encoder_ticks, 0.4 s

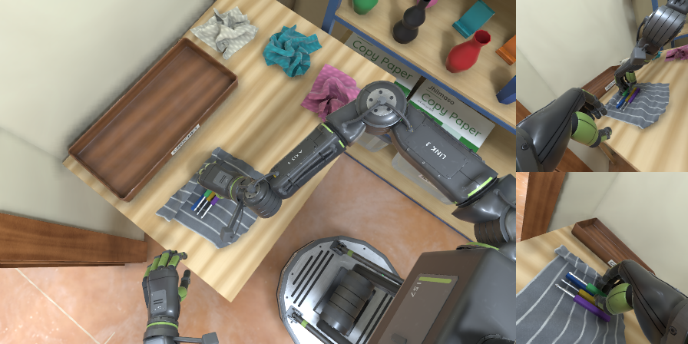R joints 87 16 -105 91 37 -67 90, 575 7 43, 18 1 -98, 98 6 18, 9, tips 16 37 123, 21 61 125, 4 61 125, -12 60 122, -27 59 109. L joints 46 65 -50 108 94 -36 -7, 500 197 110, 13 -43 -89, -76 53 -37, 24, tips 15 -27 124, 21 -66 126, 4 -67 125, -13 -67 122, -28 -69 109. Torso joints 380. Base. Camera 375 97 933, 14 -21 -97, -81 -59 1
3041,2228,853,3085,2471,1290,3073,9,16,37,123,21,61,125,4,61,125,-12,60,122,-27,59,109,2574,2793,1481,3278,3122,1638,1971,24,15,-27,124,21,-66,126,4,-67,125,-13,-67,122,-28,-69,109,380,0,0,2048

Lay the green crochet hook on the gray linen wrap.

3025,2222,849,3075,2453,1296,3081,0,16,43,121,21,57,124,4,60,125,-12,60,121,-27,59,109,2574,2793,1481,3278,3123,1638,1970,24,15,-27,124,21,-66,126,4,-67,125,-13,-67,122,-28,-69,109,380,0,0,2048
